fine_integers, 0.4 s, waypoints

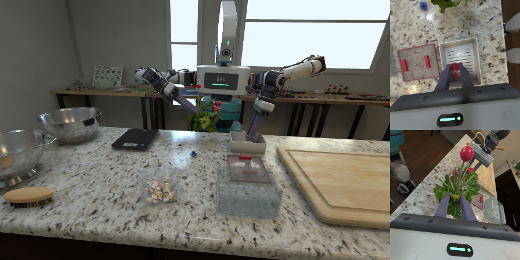R 498 -62 156, -7 82 -57, 84 36 41, 32. L 501 191 66, 11 -25 -96, -98 -16 -7, 26. Base. Camera 1276 136 391, -90 -23 -38, -26 97 2
49790,-6180,15570,-11203,-21436,-10618,3157,50051,19057,6614,22725,-19543,3835,2596,0,0,0

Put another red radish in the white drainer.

49777,-6201,15651,-11186,-21406,-10649,2617,50016,19093,2518,22765,-19602,3903,4096,-6,3,0
